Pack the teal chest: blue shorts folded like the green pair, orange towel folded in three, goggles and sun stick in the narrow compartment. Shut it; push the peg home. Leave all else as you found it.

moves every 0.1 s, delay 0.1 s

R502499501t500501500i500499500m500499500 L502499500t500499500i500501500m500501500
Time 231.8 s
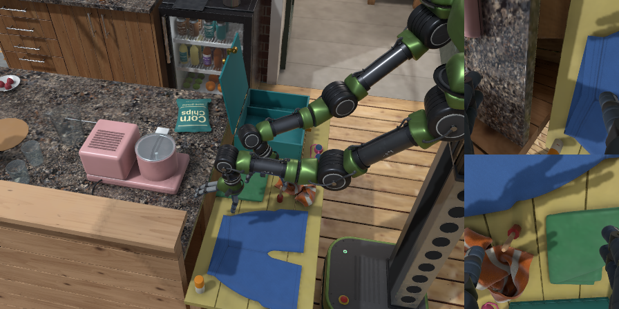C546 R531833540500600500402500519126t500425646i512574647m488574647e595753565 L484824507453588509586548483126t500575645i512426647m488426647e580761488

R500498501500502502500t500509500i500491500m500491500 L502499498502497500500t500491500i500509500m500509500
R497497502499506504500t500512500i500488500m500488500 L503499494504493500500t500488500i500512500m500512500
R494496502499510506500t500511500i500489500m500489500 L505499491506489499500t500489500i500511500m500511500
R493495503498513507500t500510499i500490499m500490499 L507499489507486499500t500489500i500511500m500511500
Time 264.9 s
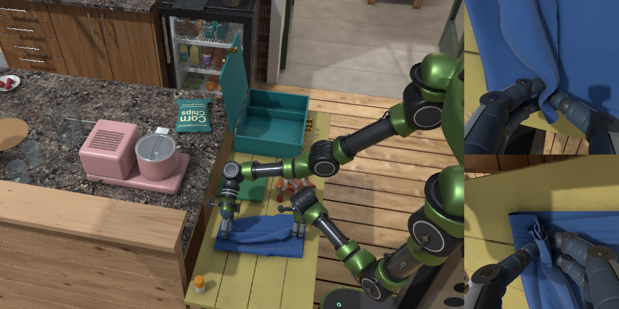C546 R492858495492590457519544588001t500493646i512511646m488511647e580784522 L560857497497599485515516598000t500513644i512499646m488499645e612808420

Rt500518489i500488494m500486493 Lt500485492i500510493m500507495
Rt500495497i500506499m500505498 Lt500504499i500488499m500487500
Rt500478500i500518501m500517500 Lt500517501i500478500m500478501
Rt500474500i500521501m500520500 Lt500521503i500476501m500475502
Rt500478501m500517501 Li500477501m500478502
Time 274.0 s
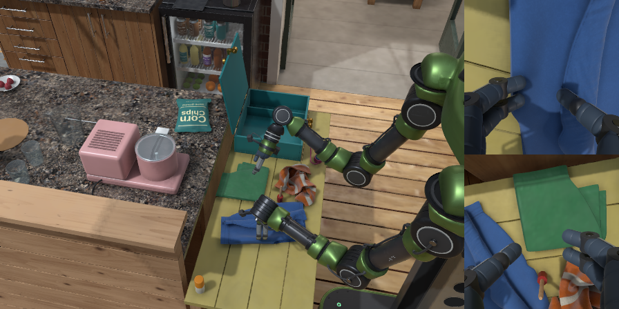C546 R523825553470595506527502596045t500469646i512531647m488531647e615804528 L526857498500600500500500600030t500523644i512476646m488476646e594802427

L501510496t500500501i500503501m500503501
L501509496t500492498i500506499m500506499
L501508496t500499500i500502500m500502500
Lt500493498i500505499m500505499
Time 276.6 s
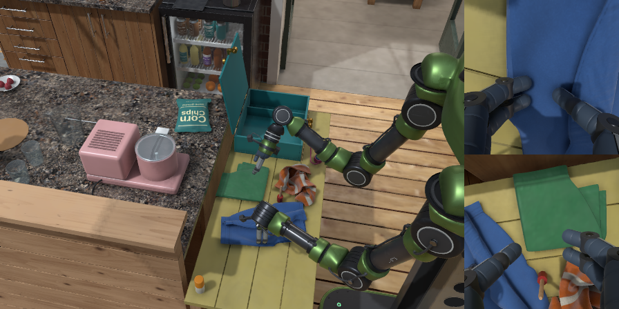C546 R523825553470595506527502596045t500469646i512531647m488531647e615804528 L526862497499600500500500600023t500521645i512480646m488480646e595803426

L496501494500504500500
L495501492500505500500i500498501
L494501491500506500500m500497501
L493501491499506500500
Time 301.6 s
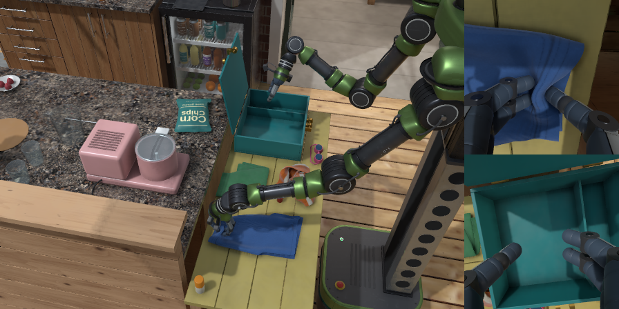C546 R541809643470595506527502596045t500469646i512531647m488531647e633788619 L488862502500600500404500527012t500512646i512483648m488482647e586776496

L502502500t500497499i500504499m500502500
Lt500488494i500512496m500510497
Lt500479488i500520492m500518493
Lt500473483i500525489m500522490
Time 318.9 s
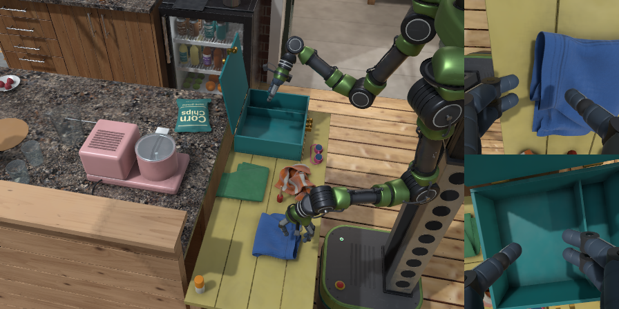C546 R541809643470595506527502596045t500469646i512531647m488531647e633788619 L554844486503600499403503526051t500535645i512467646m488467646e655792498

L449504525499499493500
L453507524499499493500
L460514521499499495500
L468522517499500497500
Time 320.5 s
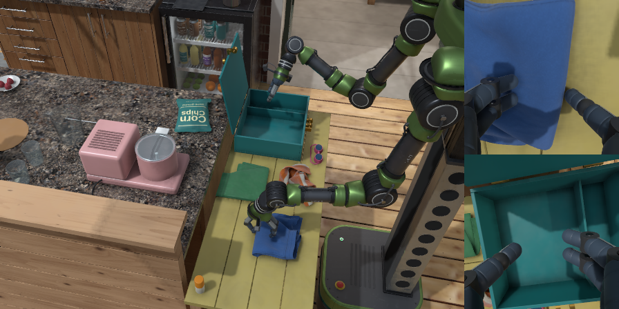C546 R541809643470595506527502596045t500469646i512531647m488531647e633788619 L527859499514599497404514524052t500535645i512466646m488466646e623792495

L501502500
L501502500
L502502500
L502503499
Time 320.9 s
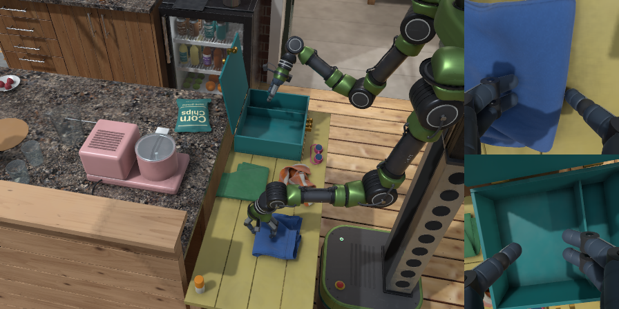C546 R541809643470595506527502596045t500469646i512531647m488531647e633788619 L527860499514599497404514524052t500535645i512466646m488466646e623792495

L502503500
L501503500
L501502500
L501502499
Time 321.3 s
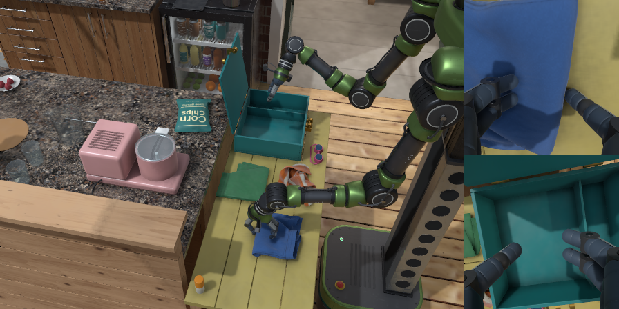C546 R541809643470595506527502596045t500469646i512531647m488531647e633788619 L528861499514599497404514524052t500535645i512466646m488466646e623792495

hold
L501501500
L501501500
L501501500
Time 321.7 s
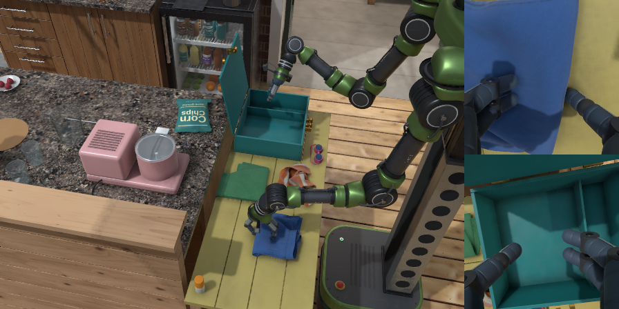C546 R541809643470595506527502596045t500469646i512531647m488531647e633788619 L528861499514599497404514524052t500535645i512466646m488466646e623792495

L501501500
L501501500
hold
Lm500500501
Li500500501
hold
L502501499t500501501
Lt500496501i500504500m500505500
Li500506500m500506500
L502502500t500495500
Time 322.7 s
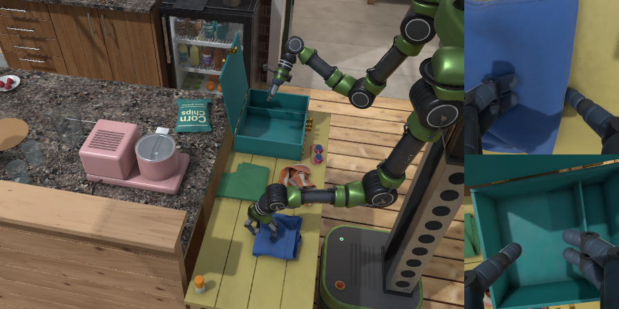C546 R541809643470595506527502596045t500469646i512531647m488531647e633788619 L528862499513599497404514524051t500535646i512467647m488467647e623792495

Lt500494500i500506500m500506500
Lt500494500i500506500m500506500
Lt500494500i500506500m500506500
L501502499t500494499i500506499m500506499
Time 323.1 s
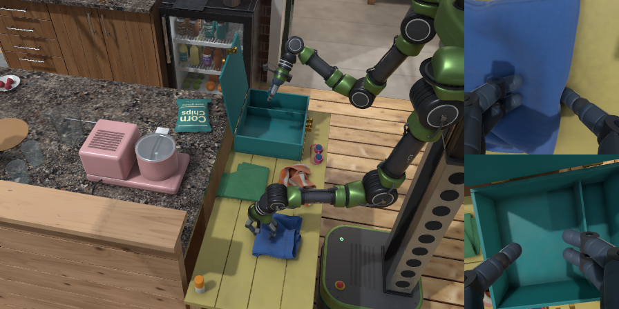C546 R541809643470595506527502596045t500469646i512531647m488531647e633788619 L528862499513599497404514524040t500529646i512472647m488472647e623792495

Lt500494499i500507499m500507499
Lt500494499
Lt500495500m500506500
L501502500i500506500m500506500
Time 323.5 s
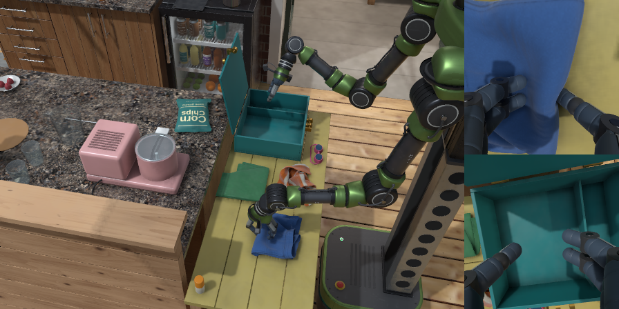C546 R541809643470595506527502596045t500469646i512531647m488531647e633788619 L528862499514599497404514524030t500523645i512475647m488476647e623792495

Lt500496501
Lt500495500i500506499m500506499
Lt500495500i500506500m500506500
L501502500t500494500i500506500m500506500
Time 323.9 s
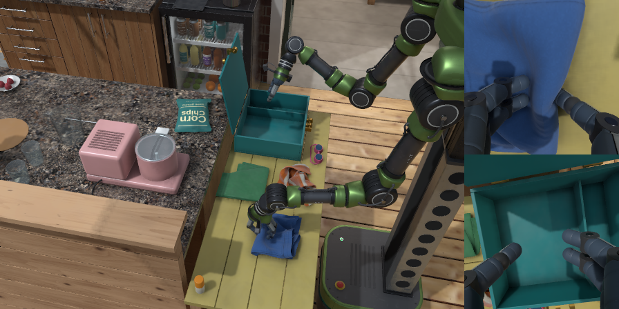C546 R541809643470595506527502596045t500469646i512531647m488531647e633788619 L528862499514599497404514524023t500519646i512478647m488479647e623792495

Lt500494500i500506500m500506500
Lt500494500i500507499m500502499
L501502499t500493499i500507499
Lt500493499i500507499
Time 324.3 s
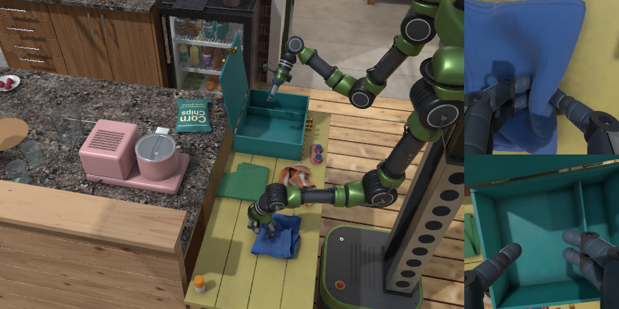C546 R541809643470595506527502596045t500469646i512531647m488531647e633788619 L528862499514599497404514524015t500514646i512482647m488481648e623792495

Lt500493499i500502499
Lt500494500
Lt500498499i500504499
Lt500491496i500510497m500508498
Lt500484492i500516495m500514496
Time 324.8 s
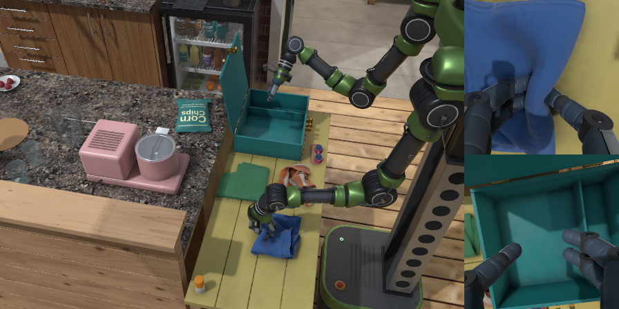C546 R541809643470595506527502596045t500469646i512531647m488531647e633788619 L528862499514599497404514524011t500509646i512482647m488480647e623792495

Lt500480489i500519493m500517494
L501502500
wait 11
L502503499
hold
hold
L501502500
hold
hold
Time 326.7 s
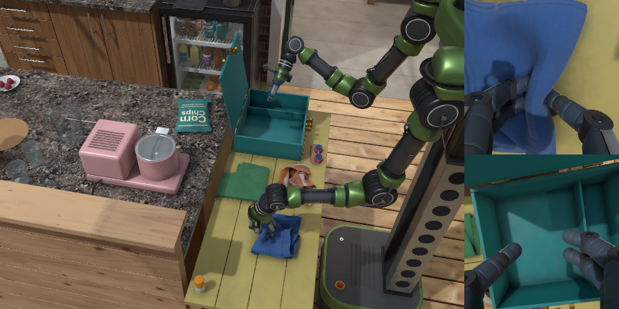C546 R541809643470595506527502596045t500469646i512531647m488531647e633788619 L528862499514599497404514524007t500507645i512484647m488483646e623792495

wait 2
L504490499501500503500
L508481498502501507500
L511472497503501510500
L512466497503501511500
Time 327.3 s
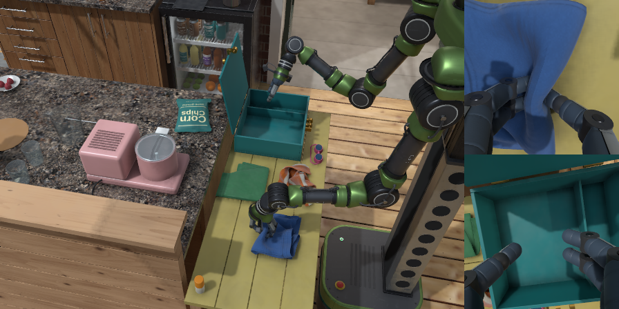C546 R540809643470595506527502596045t500469646i512531647m488531647e633788619 L529859498511599497404511525006t500507645i512484647m488483646e626792495

L511461498503503511500
L510459499502505511500
L510457500502507511500
L510456501501508511500
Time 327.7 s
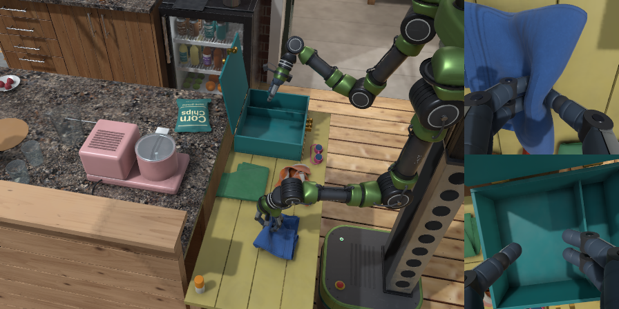C546 R541808643470595506527502596045t500469646i512531647m488531647e633788619 L532847498498600501404497528006t500507645i512484647m488483646e637793495

L509456503501509510500
L507457504501510510500
L505458505500513508500
L503460507499515507500
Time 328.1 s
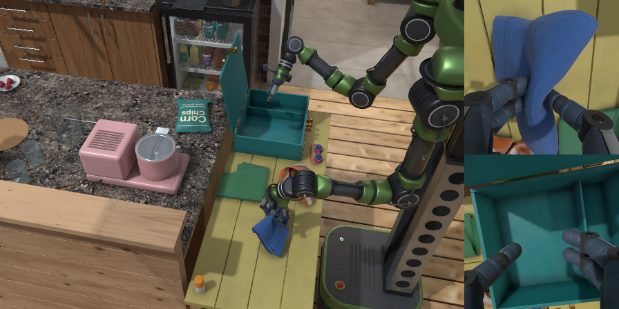C546 R541809643470595506527502596045t500469646i512531647m488531647e633788619 L534832499485599503408485537006t500507645i512484647m488483646e644793495

L500461509497517506500
L499463511497517506500
L498465513497517506500
L497467514497516505500
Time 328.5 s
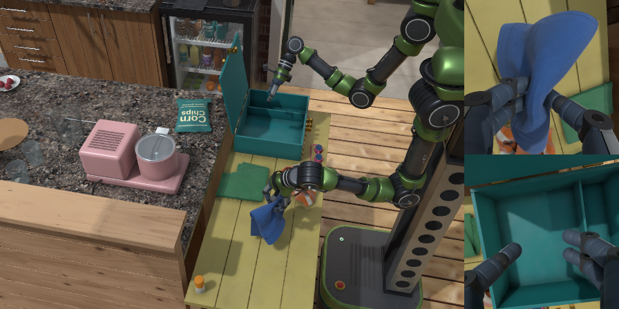C546 R541809643470595506527502596045t500469646i512531647m488531647e633788619 L534818502478597504419479554006t500506645i512484647m488483646e643793495

L496470515497515505500
L495472516498514505500
L495475516498513505500
L494478515498512504500
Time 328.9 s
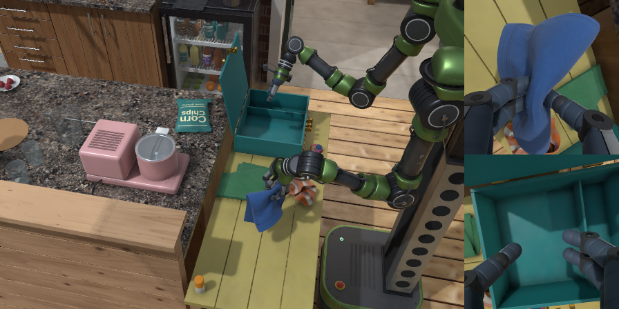C546 R541809643470595506527502596045t500469646i512531647m488531647e633788619 L533808507472596505431477569006t500506645i512484647m488483646e639793495

L496485510499509502500
hold
hold
hold
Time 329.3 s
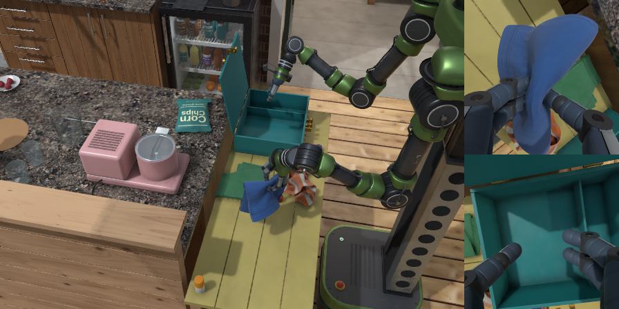C546 R541809643470595506527502596045t500469646i512531647m488531647e633788619 L531802511470595506441476577005t500506645i512484647m488483646e635793495

hold
hold
hold
hold
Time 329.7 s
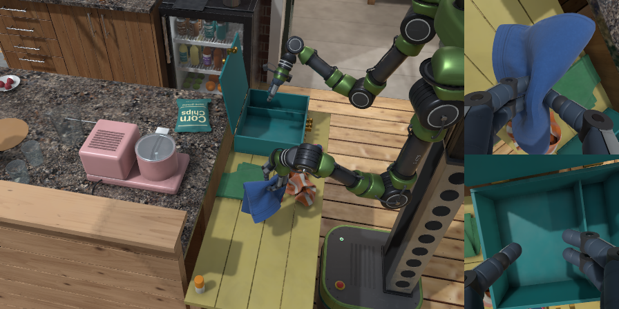C546 R541809643470595506527502596045t500469646i512531647m488531647e633788619 L531802511470595507441476577005t500506645i512484647m488483646e634793495

L501499500500500501500
hold
hold
hold
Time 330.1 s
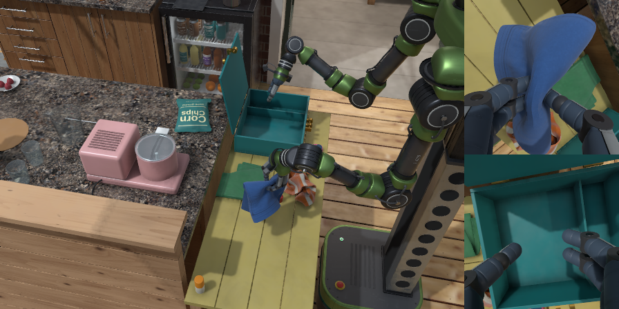C546 R541809643470595506527502596045t500469646i512531647m488531647e633788619 L531802511470595507441476577005t500506645i512484647m488483646e635793495

hold
hold
hold
hold
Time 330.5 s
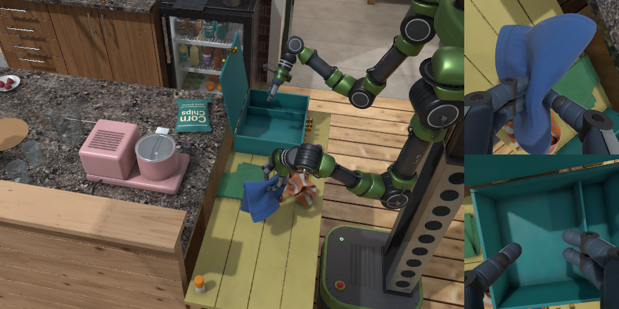C546 R541809643470595506527502596045t500469646i512531647m488531647e633788619 L531802511469595507441476577005t500506645i512484647m488483646e635793495

hold
hold
hold
hold
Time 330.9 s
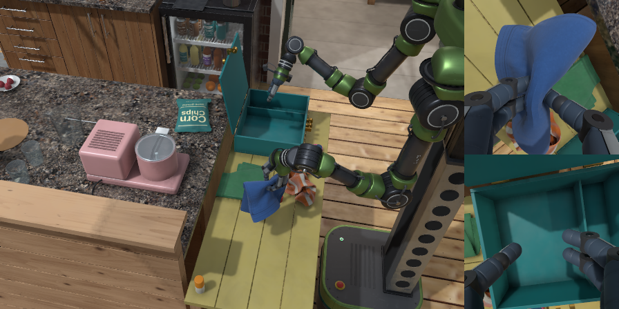C546 R541809643470595506527502596045t500469646i512531647m488531647e633788619 L531802511469595507441476577005t500506645i512484647m488483646e635793495

hold
hold
hold
hold
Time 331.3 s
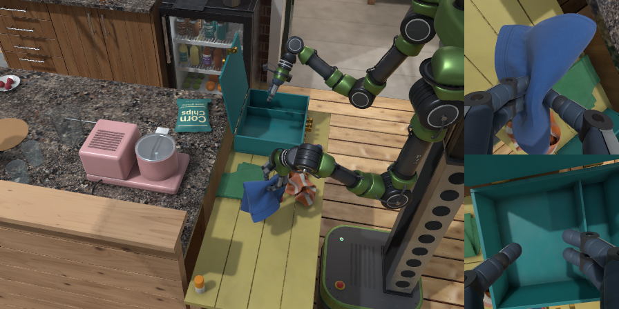C546 R541809643470595506527502596045t500469646i512531647m488531647e633788619 L531802511469595507441476577005t500506645i512484647m488483646e635793495

hold
hold
hold
hold
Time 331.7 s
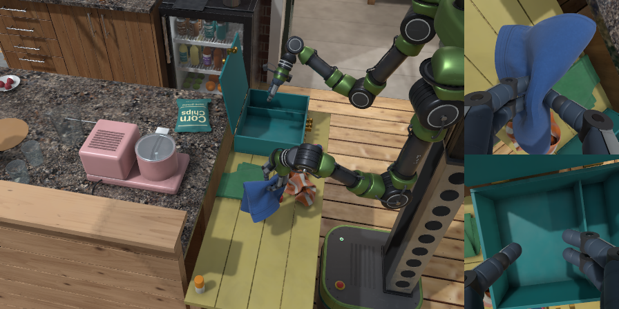C546 R541809643470595506527502596045t500469646i512531647m488531647e633788619 L531802511469595507441476577005t500506645i512484647m488483646e635793495

hold
hold
hold
hold
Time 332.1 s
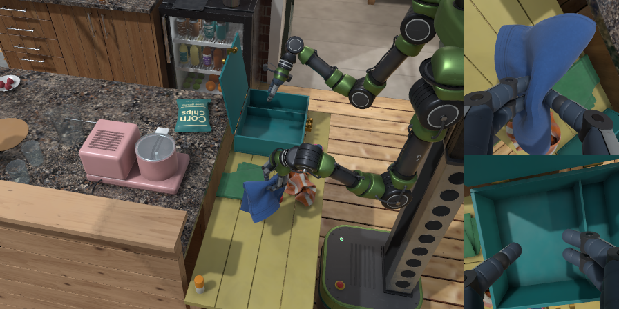C546 R541809643470595506527502596045t500469646i512531647m488531647e633788619 L531802511469595507441476577005t500506645i512484647m488483646e635793495

hold
hold
L497493506498504501500
L492487513497508501500
L488482519496512502500
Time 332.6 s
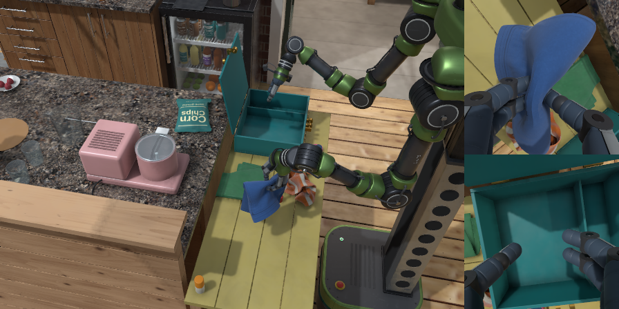C546 R541809643470595506527502596045t500469646i512531647m488531647e633788619 L530802511469595506442476577005t500506645i512484647m488483646e634793495

L487481522496513502500
L487481523495515503500t500483491
L489482523495516503500
L490485523495516503500
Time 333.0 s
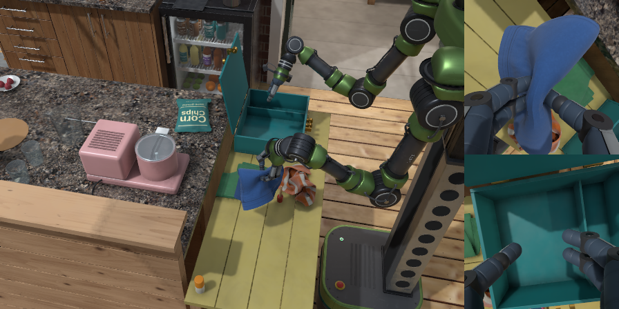C546 R541809643470595506527502596045t500469646i512531647m488531647e633788619 L526796519468595506454479586005t500506645i512484647m488483646e625792496

L491489523495516502500
L492492522495517502500
L493494522495517501500
L495496521495517500500
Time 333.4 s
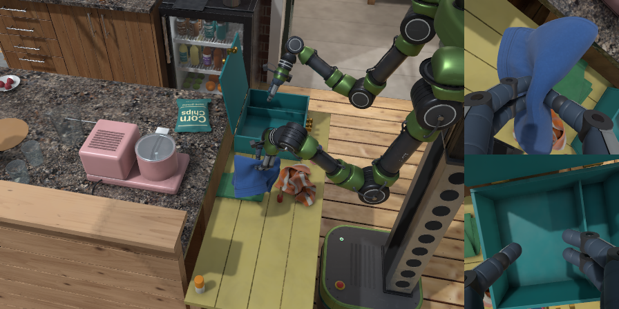C546 R541809643470595506527502596045t500469646i512531647m488531647e633788619 L522791527466594506473484595005t500506645i512484647m488483646e616790498

L495496520495516500500
L497497518495516500500
L498497517495515500500
L499498515495514500500
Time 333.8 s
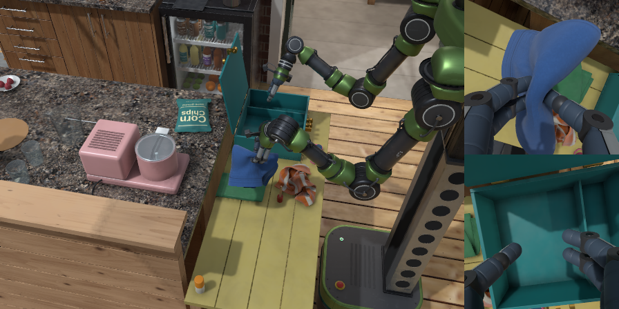C546 R541809643470595506527502596045t500469646i512531647m488531647e633788619 L520791534468594507492490599005t500506645i512485647m488484646e610788500

L500498513495512500500
L501498509497508500500
hold
hold
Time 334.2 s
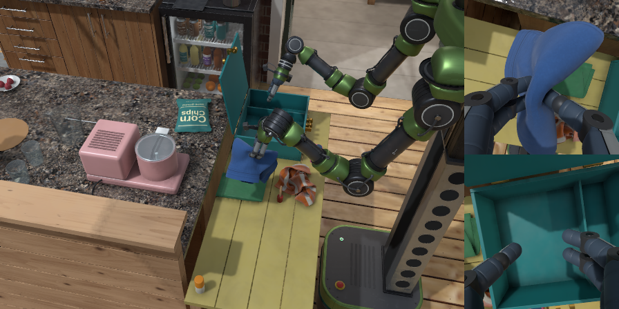C546 R541809643470595506527502596045t500469646i512531647m488531647e633788619 L519790539469595506507496600005t500506645i512485647m488484646e605786503

L501499499
hold
hold
hold
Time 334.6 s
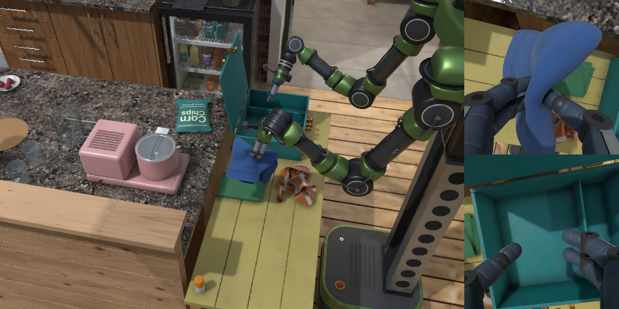C546 R541809643470595506527502596045t500469646i512531647m488531647e633788619 L519790539469595506508496600005t500506645i512485647m488484646e605786503

B500496500
B500486500
B500472500
B500460500
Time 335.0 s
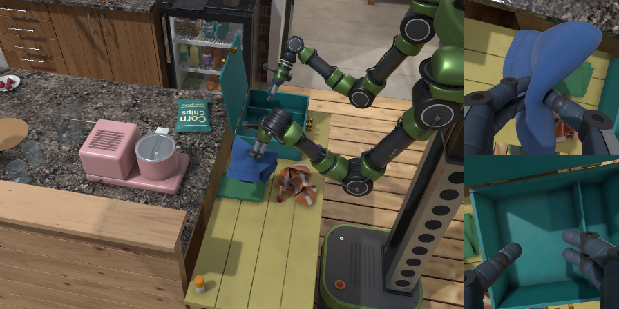C546 R541808644470595507527502596045t500469646i512531647m488531647e634788621 L519790540469595507508496600005t500506645i512485647m488484646e606786505

B500450500
B500444500
B500442499
B500445499
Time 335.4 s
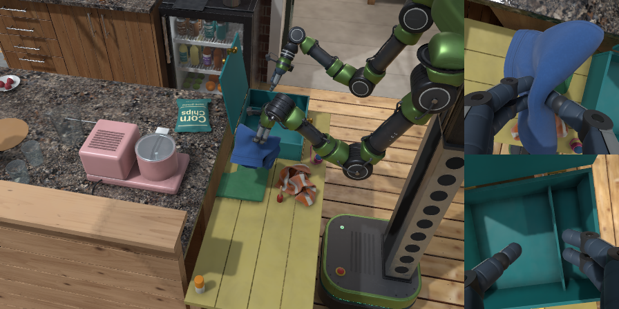C546 R545809665470595506527502596045t500469646i512531647m488531647e638788641 L523790561469595506508496600005t500506645i512485647m488484646e609786525

B500451500
B500460500
B500472500
B500486500
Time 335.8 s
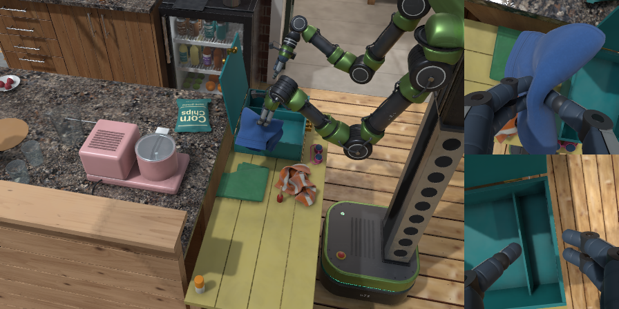C546 R549809687470595506527503596045t500469646i512531647m488531647e642788662 L528790583469595506508496600005t500506645i512485647m488484646e614786546

hold
hold
hold
hold
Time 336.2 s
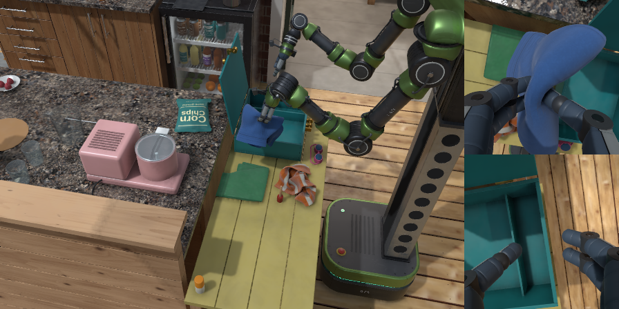C546 R550809690470595506527502596045t500469646i512531647m488531647e643788665 L528790585469595506508496600005t500506645i512485647m488484646e614786549

hold
hold
hold
hold
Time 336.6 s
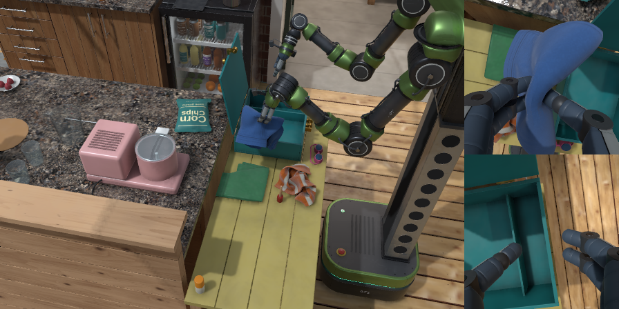C546 R550809690470595506527502596045t500469646i512531647m488531647e643788665 L528790586469595506508496600005t500506645i512485647m488484646e614786549

hold
hold
hold
hold
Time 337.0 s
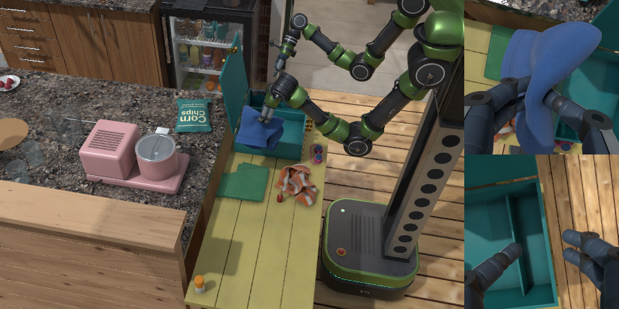C546 R550809690470595506527502596045t500469646i512531647m488531647e643788665 L528790585469595506508496600005t500506645i512485647m488484646e614786549

hold
hold
hold
hold
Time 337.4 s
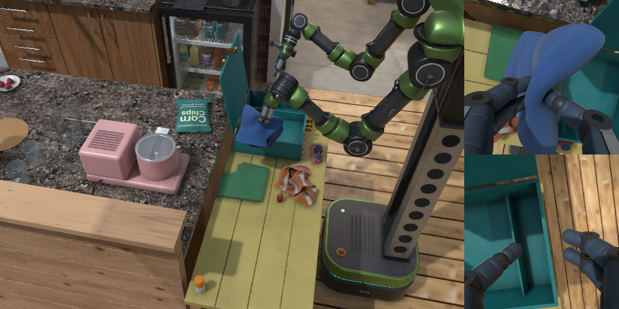C546 R550809690470595506527502596045t500469646i512531647m488531647e643788665 L528790586469595506508496600005t500506645i512485647m488484646e614786549

hold
hold
hold
hold
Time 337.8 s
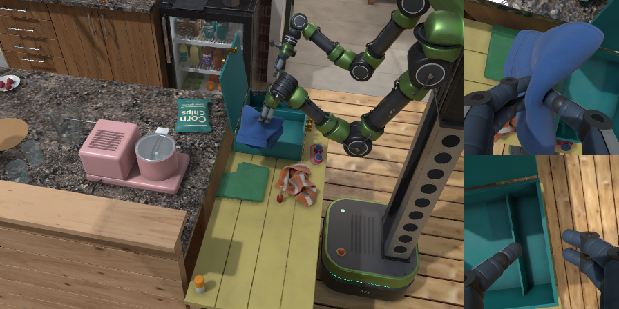C546 R550809690470595506527502596045t500469646i512531647m488531647e643788665 L528790586469595506508496600005t500506645i512485647m488484646e614786549

hold
hold
hold
hold
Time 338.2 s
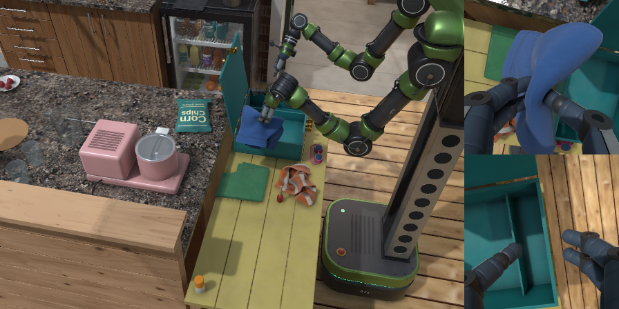C546 R550809690470595506527502596045t500469646i512531647m488531647e643788665 L528790586469595506508496600005t500506645i512485647m488484646e614786549

hold
hold
hold
hold
